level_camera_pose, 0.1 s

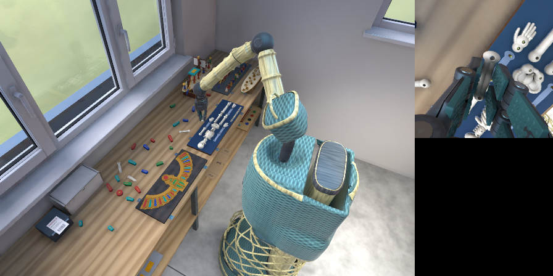R -17 1266 1373, 8 100 -2, 98 -8 -15, 16. Base. Camera 1348, 1 73 68, 100 -1 0
R496817593508600498598492485016 B500500500

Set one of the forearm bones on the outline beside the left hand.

R500817592508600497595492469013
